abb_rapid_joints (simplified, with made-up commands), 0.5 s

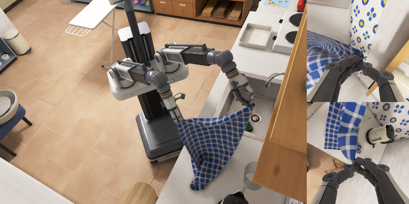R joints -20 120 172 -3 -87 24, 665 36 1285, 53 13 -84, 85 -12 52, 0, tips 0 -5 144, 12 2 146, -12 2 146. L joints 16 120 202 1 -71 -155, 745 372 1354, 73 21 -65, 45 57 69, 0, tips 0 7 145, 12 -4 146, -12 -4 147. Torso joints 689. Camera 1329 -107 2336, -62 4 -78, 28 94 -17
T_ROB_R: MoveAbsJ [-19.7,119.6,172.4,-3.4,-86.8,23.7], v10, fine, tool0;
T_ROB_R: g_MoveTo 0.0;
T_ROB_R: Set_thumb [0.0,-5.2,144.1];
T_ROB_R: Set_index [11.5,2.2,145.9];
T_ROB_R: Set_middle [-11.5,2.4,145.8];
T_ROB_L: MoveAbsJ [16.3,120.5,201.7,0.5,-70.8,-155.1], v10, fine, tool0;
T_ROB_L: g_MoveTo 0.0;
T_ROB_L: Set_thumb [0.0,6.7,144.6];
T_ROB_L: Set_index [11.5,-4.4,146.4];
T_ROB_L: Set_middle [-11.5,-3.8,147.0];
Set_torso [688.6];

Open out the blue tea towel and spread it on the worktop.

T_ROB_R: MoveAbsJ [-14.5,123.7,179.8,-2.1,-72.6,16.7], v300, fine, tool0;
T_ROB_R: Set_thumb [0.0,21.1,126.9];
T_ROB_R: Set_index [11.5,-20.1,132.7];
T_ROB_R: Set_middle [-11.5,-19.3,132.9];
T_ROB_L: MoveAbsJ [14.4,122.1,195.8,0.2,-58.7,-154.6], v150, fine, tool0;
T_ROB_L: Set_thumb [0.0,-21.4,126.4];
T_ROB_L: Set_index [11.5,18.5,133.3];
T_ROB_L: Set_middle [-11.5,21.0,132.6];
